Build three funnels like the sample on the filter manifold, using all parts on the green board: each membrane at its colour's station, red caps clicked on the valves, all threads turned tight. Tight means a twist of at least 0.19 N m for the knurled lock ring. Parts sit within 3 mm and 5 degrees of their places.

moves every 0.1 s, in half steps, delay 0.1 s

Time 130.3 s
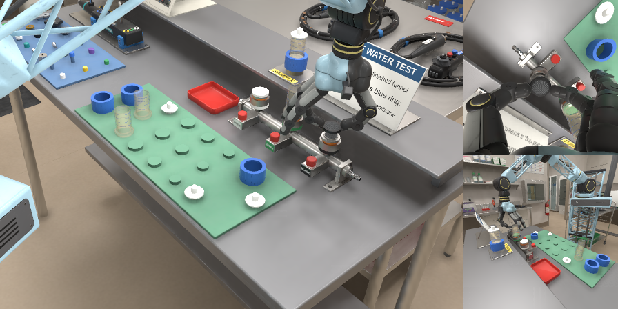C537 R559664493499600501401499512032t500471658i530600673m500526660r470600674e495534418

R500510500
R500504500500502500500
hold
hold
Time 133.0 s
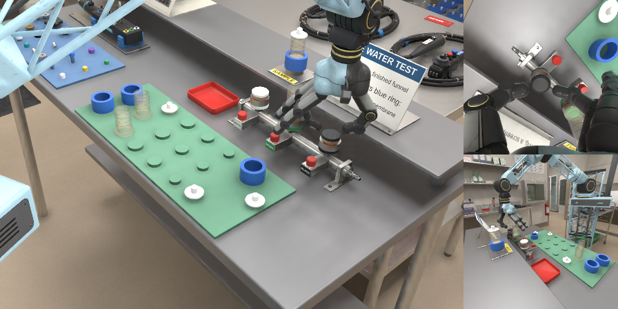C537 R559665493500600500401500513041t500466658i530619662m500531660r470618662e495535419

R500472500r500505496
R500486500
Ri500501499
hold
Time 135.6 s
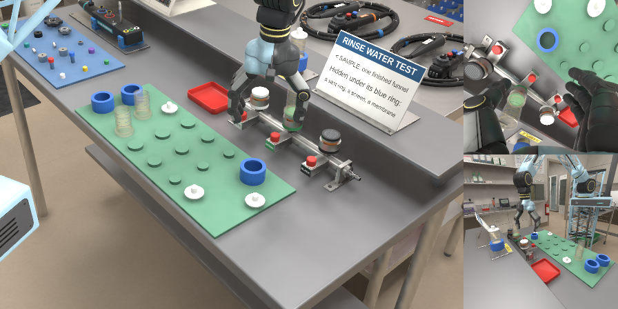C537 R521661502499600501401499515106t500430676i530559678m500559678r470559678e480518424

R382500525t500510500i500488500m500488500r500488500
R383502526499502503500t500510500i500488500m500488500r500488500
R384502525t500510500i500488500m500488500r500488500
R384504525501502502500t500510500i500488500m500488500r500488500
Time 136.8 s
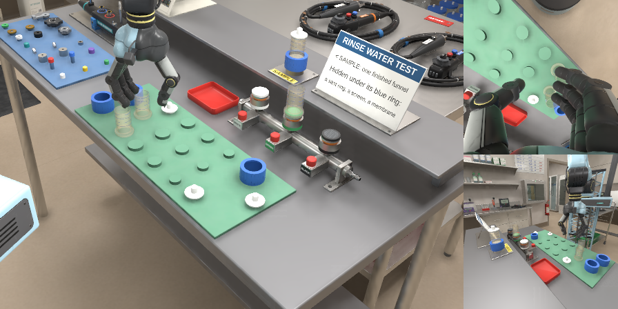C537 R451664518498600500402498519054t500457676i530534678m500534678r470534678e449506443

R440512514501500502500t500505500m500501500r500501500
R460514510t500501500m500500499
R478516505t500503499i500498499m500498499r500498500
R491516500501500502500t500501500i500501500m500501500r500501500
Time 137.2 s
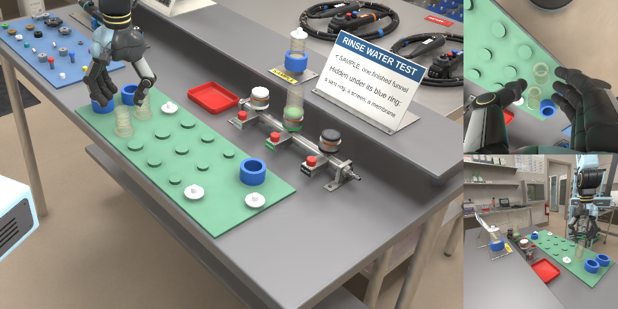C537 R440666521497600501402497519050t500461676i530534678m500534678r470534678e443506448

R497512499t500503499i500499500m500499500r500499500
R502506499t500505499i500498500m500499500r500499500
Rt500501500i500501500m500501500r500501500
hold
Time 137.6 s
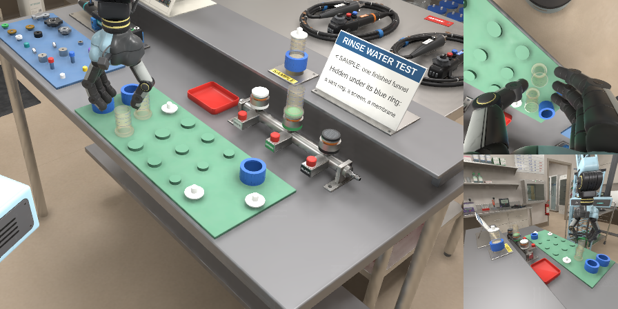C537 R439668521497600501402497519045t500464675i530533678m500533677r470533678e443508449

R500500500
R500502500
R500510500
R500522500
R502542499
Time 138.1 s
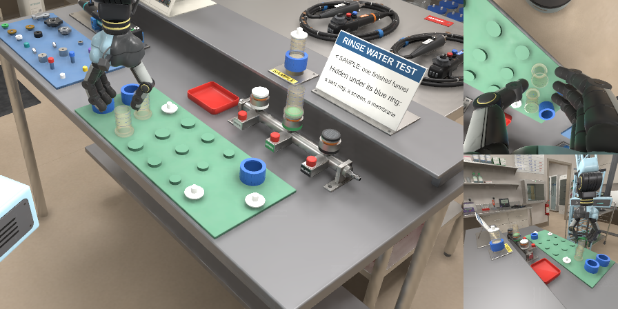C537 R439670521497600501402496519047t500464675i530535678m500534677r470535678e444508450

R500554500
R500554500
R501540502
R502524499
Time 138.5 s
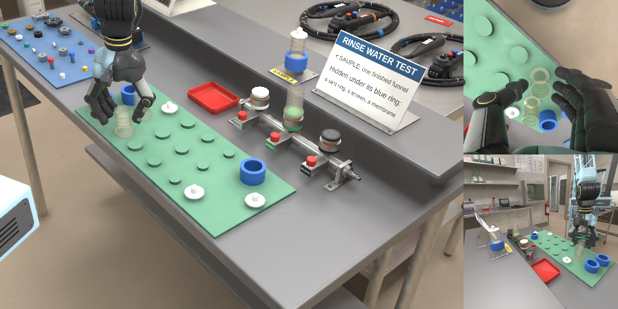C537 R439679521496600501402496519047t500464675i530535678m500534677r470535678e445514455

R500512500t500501500i500499500r500499500
R499508498t500504500i500496500m500496500r500496500
Rt500508500i500492500m500493500r500492500
Rt500510500i500490500m500490500r500490500
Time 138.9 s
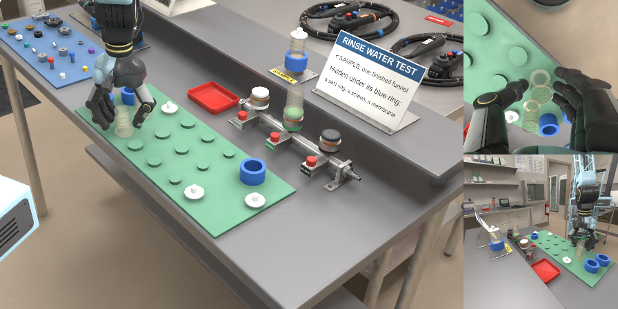C537 R439682521497600501402496519044t500465675i530533678m500533677r470533678e445516457

Rt500511500i500489500m500489500r500489500
Rt500499500i500489500m500501500r500489500
Rt500501499i500502500m500499499r500502500
Rt500503499i500504500m500498499r500504500
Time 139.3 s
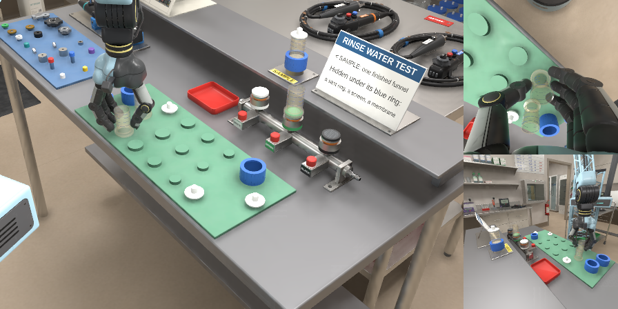C537 R440682521497600501402496519036t500470676i530521678m500529678r470521678e445516457

Rt500504499
Rt500507499i500499500m500495500r500500499
R500496500t500506499m500494499r500498500
R500486500t500505499
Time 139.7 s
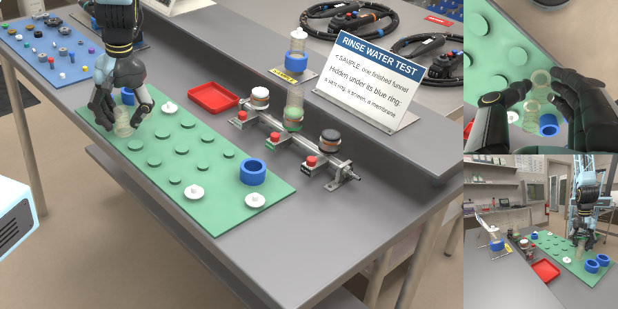C537 R440682521497600501402496519035t500472676i530525678m500530678r470525677e445516458

R503472501
R513456502
R529446507m500493498
R551444511
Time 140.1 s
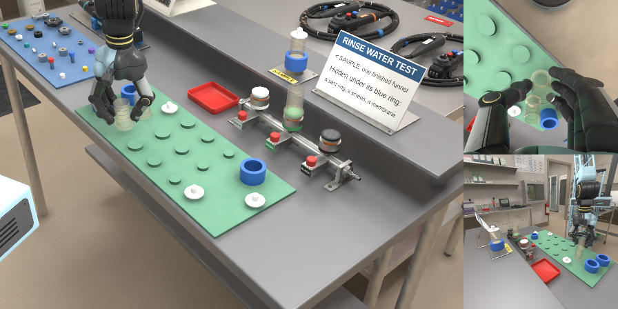C537 R441676522497600501402497519035t500472676i530523678m500530679r470524678e445513455

R573448513
R594454518
R607458522
R615466525
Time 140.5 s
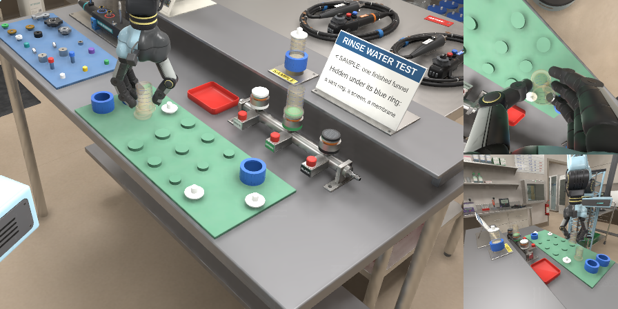C537 R456666524497600501402497519035t500472676i530523678m500530678r470524678e451510447

R617470524
R619472523
R617474524
R617472524
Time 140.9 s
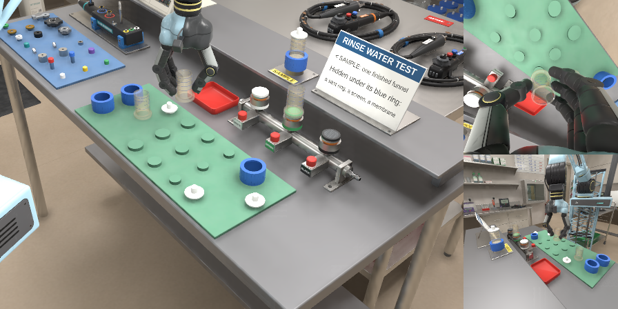C537 R480659529496600501402496519035t500472676i530523678m500530678r470523678e461514443

R617474524
R617476524
R612482524
R603486522
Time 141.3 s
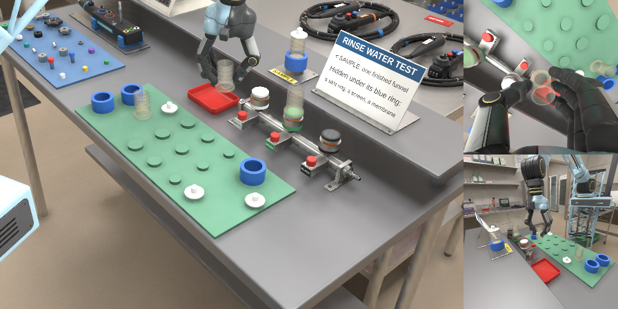C537 R503654533496600501402496519035t500472676i530523678m500530678r470523678e471521442

R589492518
R568500513
R546506510
R523510506
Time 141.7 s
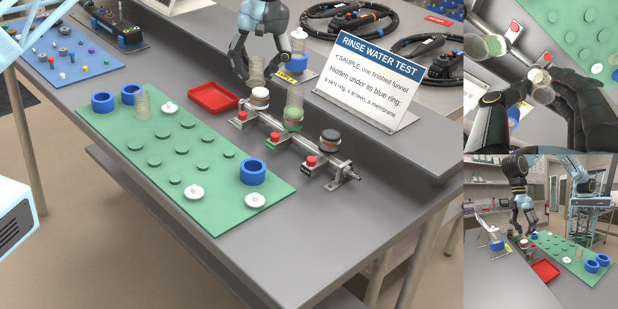C537 R520653536496600501402496519035t500472676i530523678m500530678r470523678e478530443

R508512502
R501512502
R498508501
hold
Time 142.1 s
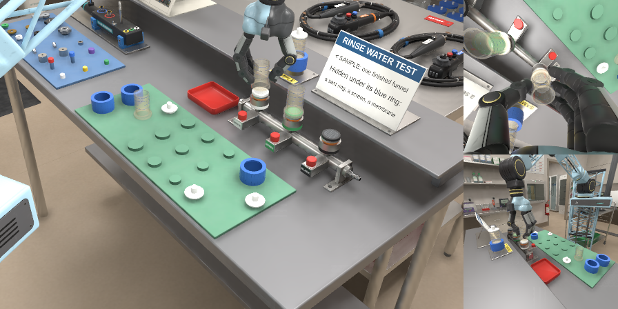C537 R522656537496600501402496519035t500472676i530523678m500530678r470523678e479533444

R499500498
hold
hold
R502510499500500504500
R503518501499500507500
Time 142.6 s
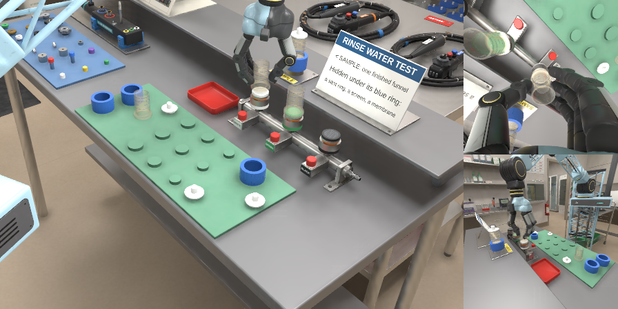C537 R522656536497600501402497519035t500472676i530523678m500530678r470523678e479533444

R504520500
R501514502
R499508498
hold
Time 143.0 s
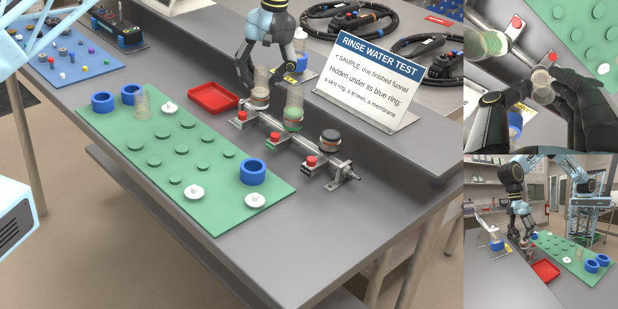C537 R522659537493600501402493519035t500472676i530523678m500530678r470523678e481536444

R502504499
R500502500
hold
hold
Rt500502500m500495499
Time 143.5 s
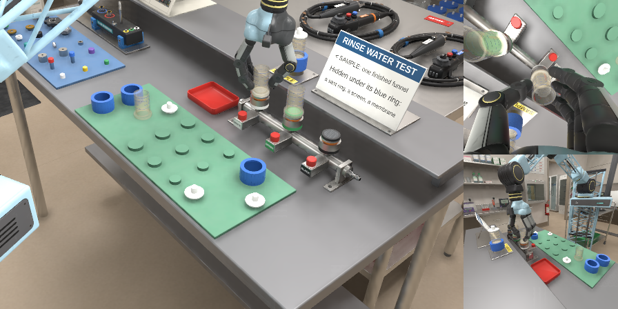C537 R522659536494600501402494519035t500472676i530523678m500531679r470523678e481536445

R500500500t500501500m500498500
Rt500499500m500501500
Ri500501500r500501500
Rt500499500i500502500m500501500r500502500
Rt500499500m500501500
Rt500496500i500504500m500503500r500504500
Rt500493500i500509500m500506500r500509500
R500494500t500493500i500509500
R500484500i500507500m500503499
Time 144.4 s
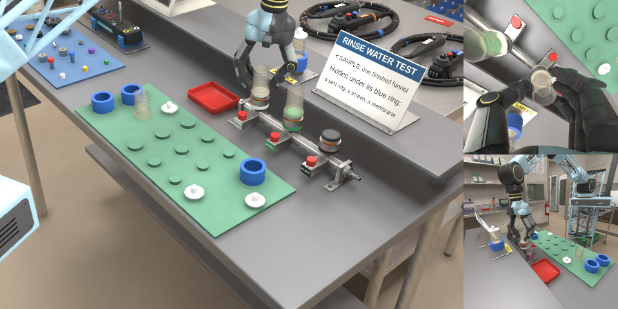C537 R522660536494600501402494519045t500467676i530529678m500536679r470530678e481536445

R500460500m500499499r500503500
R500434500
R491428500i500501500m500498500
R478440501500498500500m500498500
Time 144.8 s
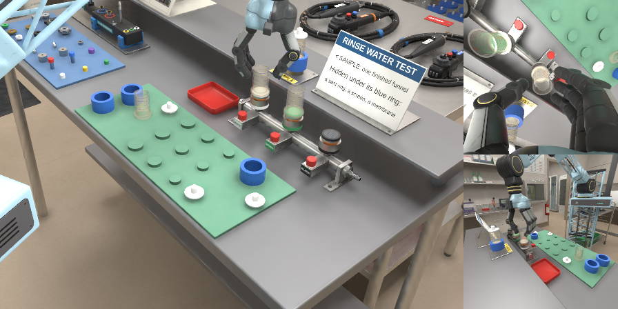C537 R522650537494600501402494519049t500463676i530534678m500536678r470534678e480533443

R451470501500494500500
R423490505499490498500
R397510503499488498500
R385520505500484500500
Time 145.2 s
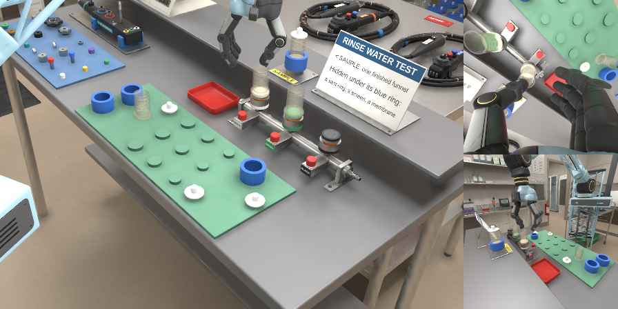C537 R511645537495600501401495515048t500463676i530534678m500535678r470534678e475525441

R382526504500480500500
R380528505500476500500
R378528506500474500500
R378528506500474500500
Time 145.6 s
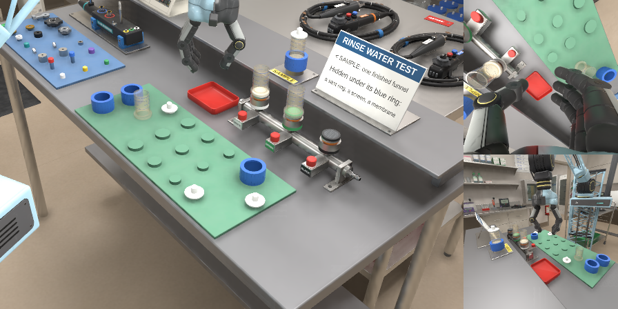C537 R487650539495600500400495500048t500463676i530534678m500535678r470534678e467520443

R380526505500476500500
R379528503500478500500
R386534504500482500500
R395542504500486500500
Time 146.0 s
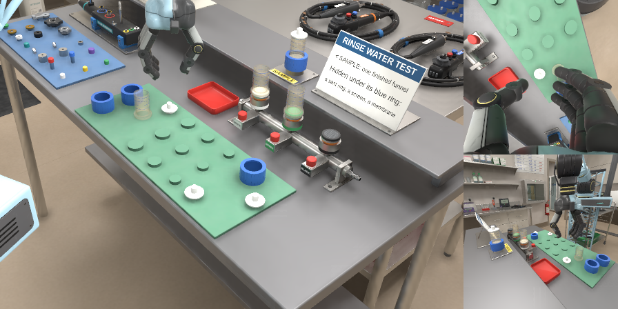C537 R463656540496600500401496484048t500463676i530534678m500535678r470534678e460517448

R420548504500492500500
R446548501500494500500
R473540501
R488528499
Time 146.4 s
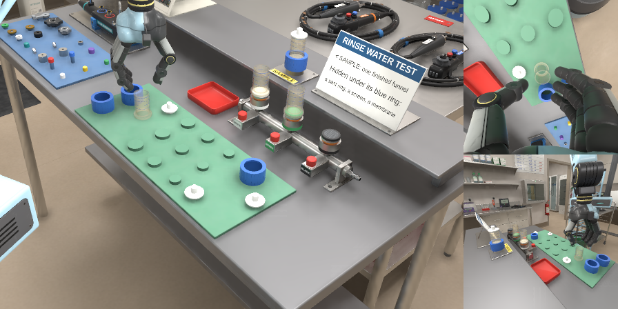C537 R449665541496600499403496478048t500463676i530535678m500535678r470534678e454519454

R498514501
hold
hold
R500500500
hold
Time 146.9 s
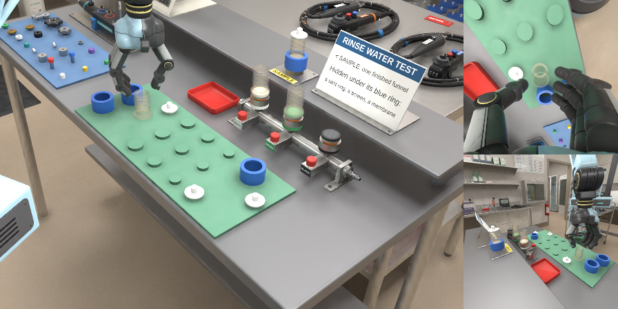C537 R448668541496600499403496478048t500463676i530535678m500535678r470534678e454521456

R500504500
R500514500
R500528500
R500546500
R500554500502500499500
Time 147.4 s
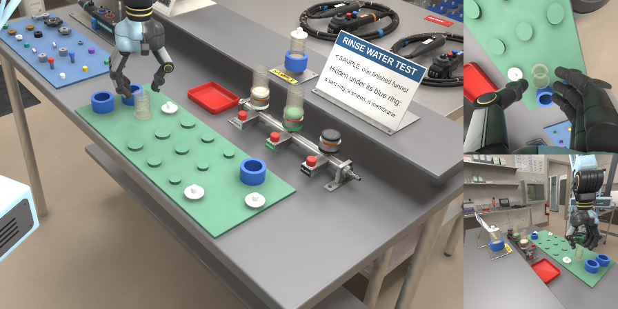C537 R448671541496600499403496478048t500463676i530535678m500535678r470534678e454522458

R500550500
R500536500
R502520499
R502512499t500502500i500498500m500498500r500498500
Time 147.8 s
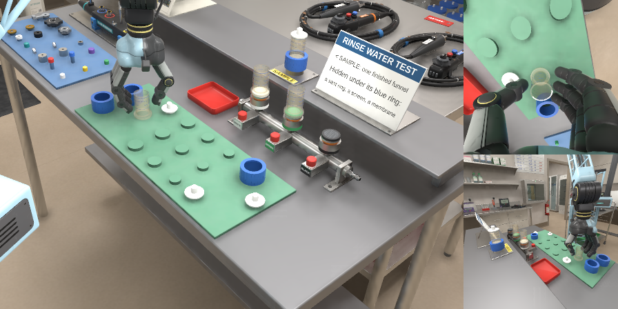C537 R448680541496600500403496478048t500463676i530535678m500535678r470534678e455528462

Rt500506500i500494500m500494500r500494500
R500504500t500509500i500491500m500491500r500491500
Rt500512500i500489500m500489500r500489500
Rt500512500i500488500m500489500r500489500
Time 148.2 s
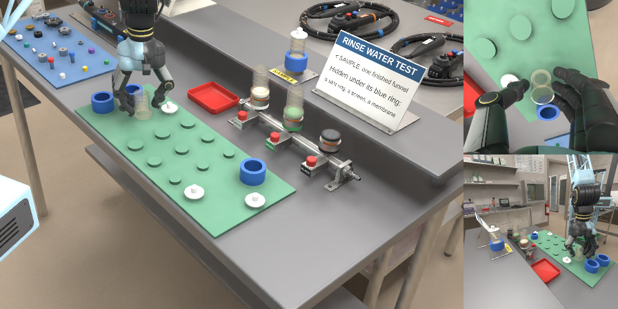C537 R448682541496600500403496478039t500468676i530530678m500530678r470530678e456528462

Rt500501500i500501500m500500499r500501500
Rt500503498i500503499m500498498r500503499
Rm500497498
Rt500507498i500498500m500493499r500498500
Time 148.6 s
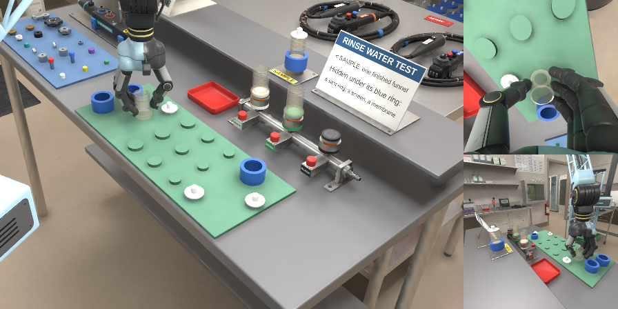C537 R448682541496600500403496478035t500471677i530524678m500529678r470524678e456528462

R500498500m500492499
R500492500
R500482500t500505499
R505458497
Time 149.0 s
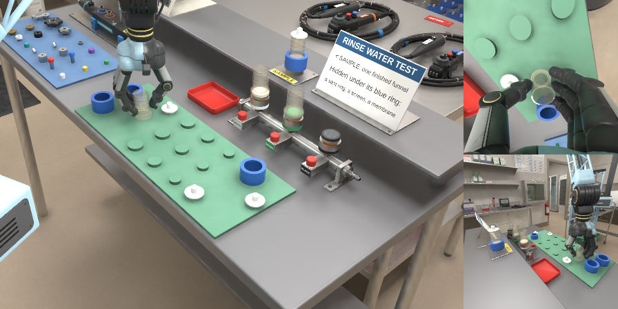C537 R448682541496600500403496478034t500472676i530523678m500530679r470523678e455528462

R515432494
R535412486500502500500
R556406477500504500500
R578420468498508501500
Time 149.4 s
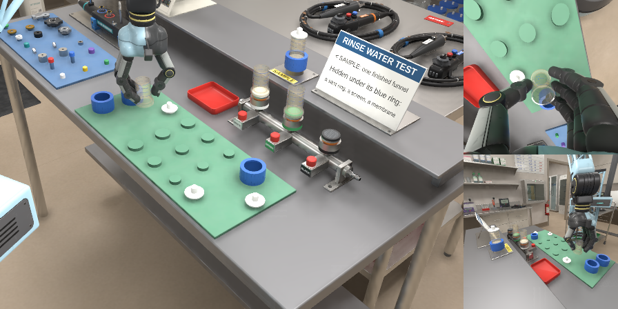C537 R451670540497600500402497478034t500472676i530523678m500529679r470522678e455521456

R595440461498508501500
R606460457498510501500
R612468454498512501500
R612472454500514500500
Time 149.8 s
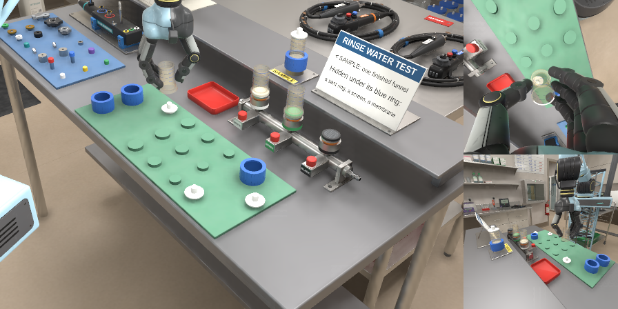C537 R469657532497600500401497484034t500472676i530523678m500529679r470522678e461514443

R612472454500514500500
R612472454500514500500
R612472454500512500500
R612472454500512500500
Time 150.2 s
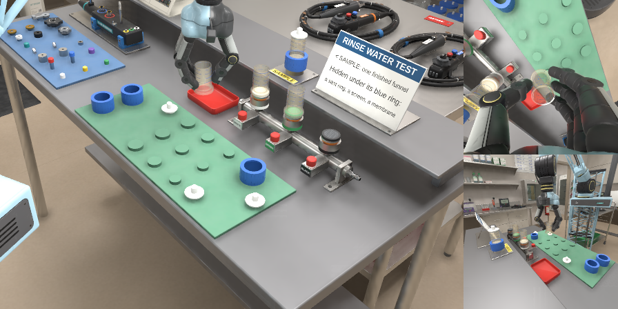C537 R491651523496600501400496493034t500472676i530523678m500529679r470522678e468512433

R611472457499514498500
R610472455499514498500
R610472455500514500500
R612472454500514500500
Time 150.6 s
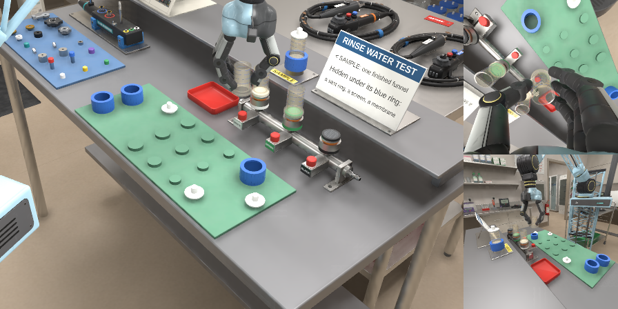C537 R513646513497600501400497502034t500472676i530523678m500529679r470522678e474513425

R612472454500514500500
R611484457499512498500
R610498455499512498500
R606520457500510500500
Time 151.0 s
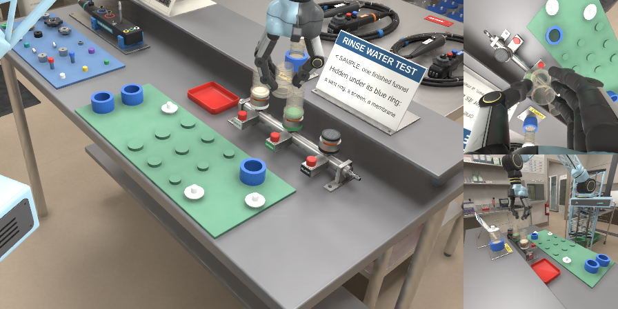C537 R535640504496600501401496512034t500472676i530523678m500529679r470522678e480516419

R598534459500510500500
R580546467
R561552474499504498500
R537548485
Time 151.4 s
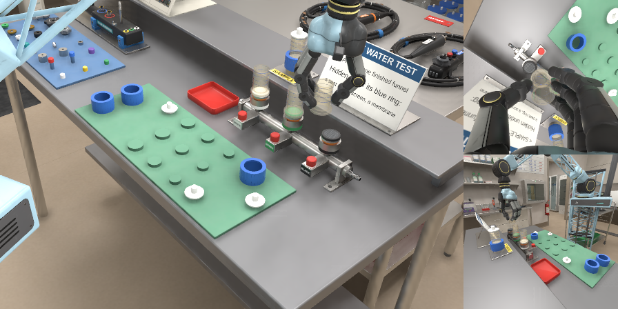C537 R554646495496600501402496518034t500472676i530523678m500529679r470522678e489525417

R519540492501502497500
R504528498
R500516500
R500508500
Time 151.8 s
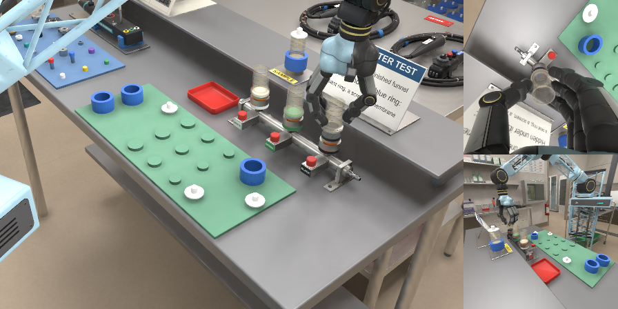C537 R560655493496600501402496519034t500472676i530522678m500529679r470522678e493530417

hold
hold
hold
R500508500502500504500
R500516500503500505500
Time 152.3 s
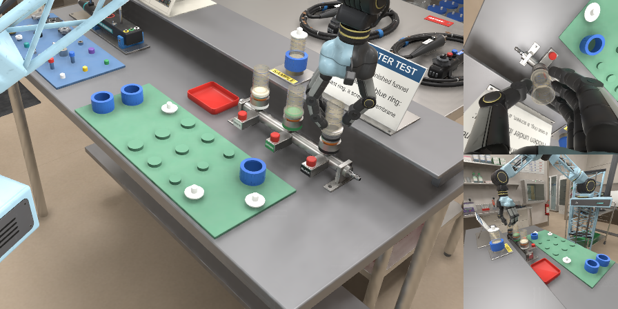C537 R560656493497600501402497519034t500472676i530522678m500529679r470522678e493531418

R502520499
R500514500501500502500
R500508500
hold
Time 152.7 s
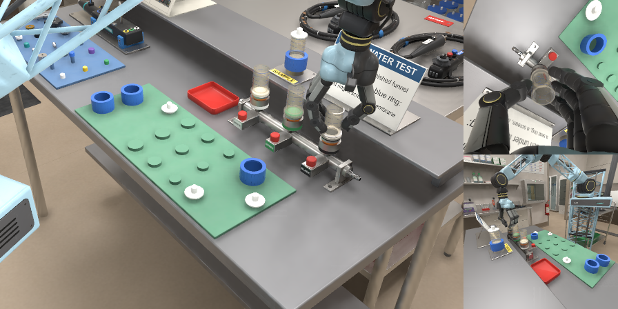C537 R560659493494600502402494519034t500472676i530523678m500529679r470522678e495533417

hold
R500500500
hold
hold
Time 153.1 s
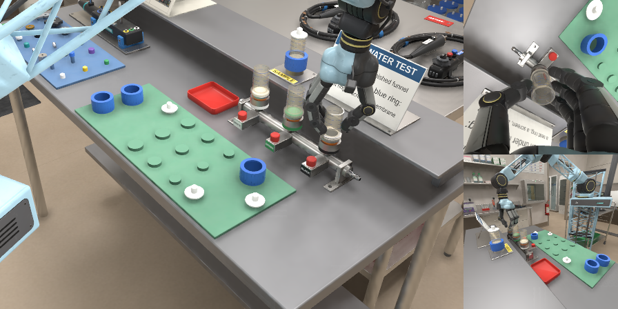C537 R560660493494600503402494519034t500472676i530522678m500529679r470522678e495534417

Rt500502500m500496499
R500498500t500499500m500499500
Ri500501500m500501500r500501500
hold
Rt500499500i500502500m500501500r500502500
Ri500502500m500501500r500502500
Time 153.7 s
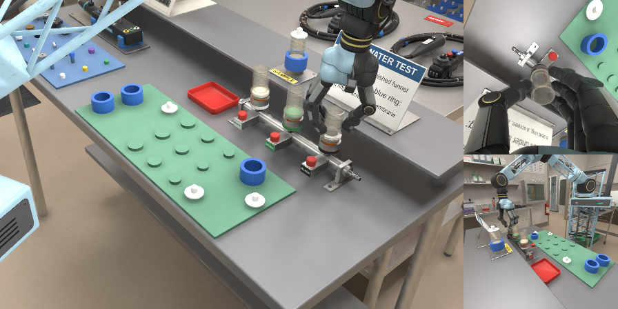C537 R560659493494600503402494519037t500471676i530523678m500531679r470523678e495534417

Rt500495500i500506500m500505500r500506500
Rt500492499i500510500m500507499r500510500
R498492501t500493499m500505499
R498480501t500500499i500502500m500497499r500502500
R500456500t500499500i500502500m500499500r500502500
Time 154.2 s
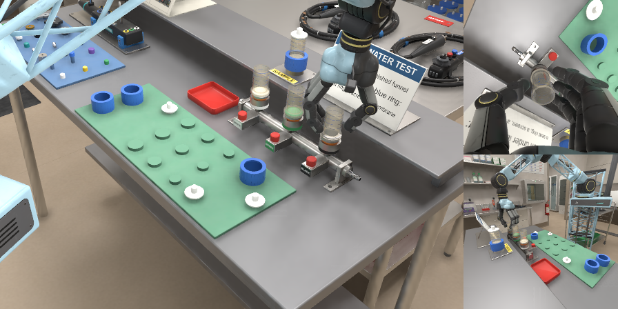C537 R560659493494600503402494519048t500465676i530532678m500537678r470532678e495534417

R499434498499500498500t500496500i500505500m500503500r500505500
R495430498t500492500i500509500m500508500r500509500
R485442497499498498500t500489500i500511500m500511500r500511500
R471464493500494500500m500507500
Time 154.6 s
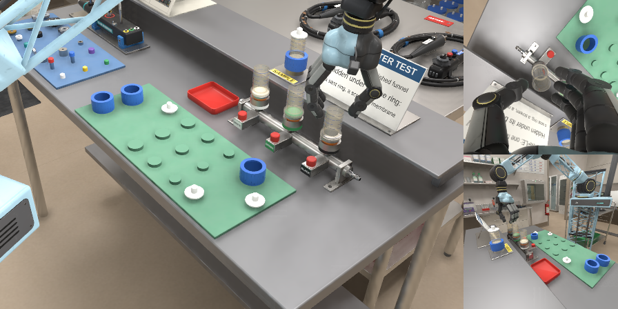C537 R560648493495600502402495519053t500462676i530536678m500538678r470536678e492528416

R457482487500492500500
R436504482498488501500
R421518479497486499500
R407532475499484498500
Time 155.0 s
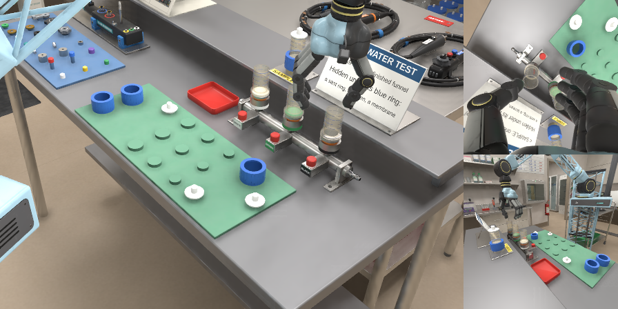C537 R551644491496600502401495514067t500454675i530544678m500544678r470544678e487520413

R398538470500482500500
R398556470500480500500
R407574475500482500500
R425586479500486500500
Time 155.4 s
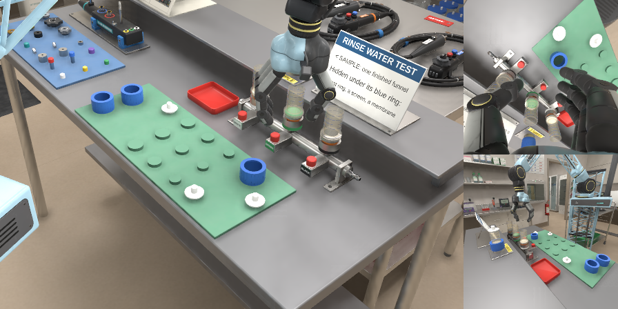C537 R532652486497600501400497502068t500454675i530544678m500545678r470544678e481513410

R440588482498490501500
R459580488498492501500
R476566493
R487546498499498498500
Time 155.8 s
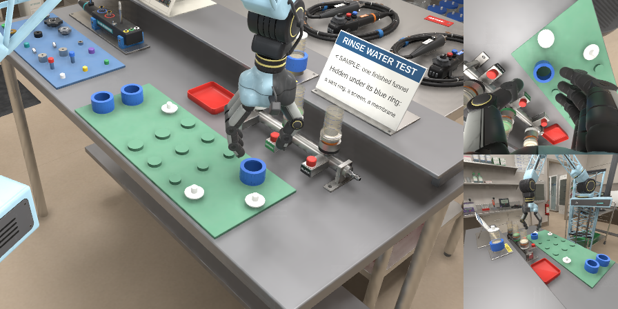C537 R519669482497600500400497493068t500454675i530544678m500545678r470544678e482515414

R495528498
R500512500
R502504499
hold
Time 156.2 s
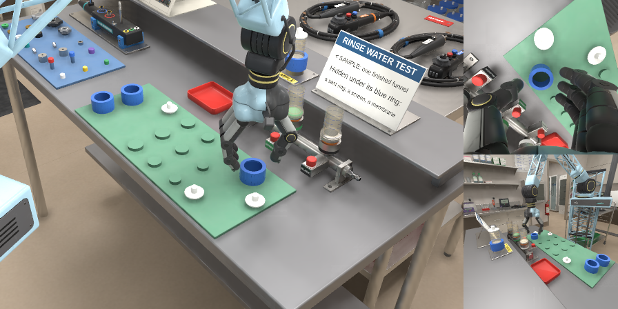C537 R518676482497600500400497492068t500454675i530544678m500545678r470544678e484518417

hold
hold
R500514500
R500528500
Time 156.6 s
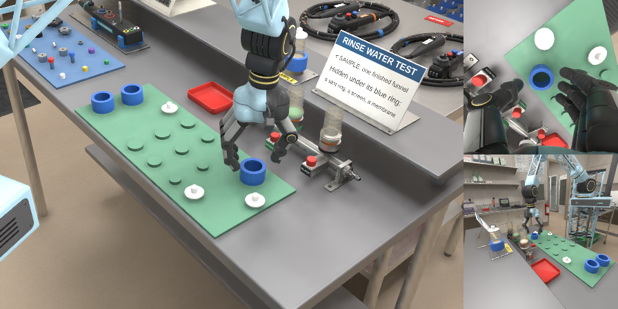C537 R518676482497600500400497493068t500454675i530544678m500545678r470544678e484518417

R498538501
R500536500502500499500
R499528498
R499518498t500502500i500498500m500498500r500499500
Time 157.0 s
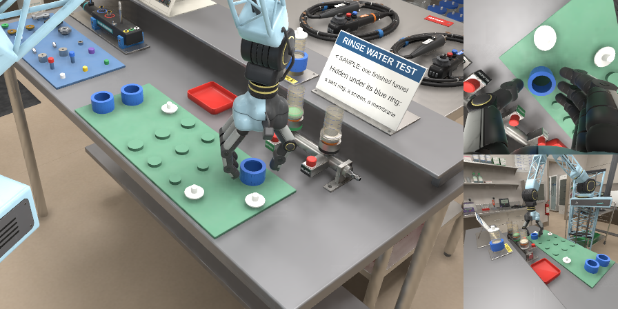C537 R518682482497600500400497493068t500454675i530544678m500545678r470544678e486522419

R500508500t500505500i500495500m500495500r500495500
Rt500508500i500492500m500491500r500492500
Rt500511500i500489500m500489500r500489500
Rt500512500i500488500m500488500r500488500
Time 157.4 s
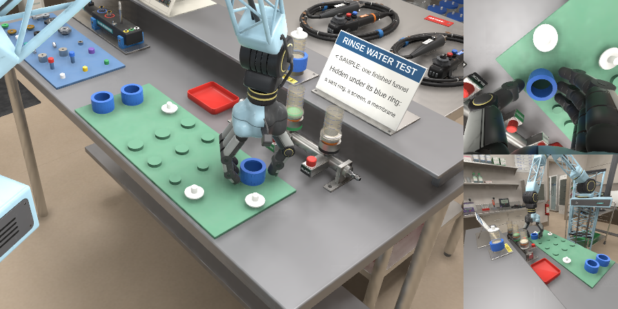C537 R518685482498600500400498493060t500457676i530540678m500541678r470540678e487524420

Rt500504500i500494500m500498500r500494500
R500500500i500502500m500498499r500502500
Rt500505498i500503499m500495498r500503499
Rt500508498i500501499m500493498r500501499
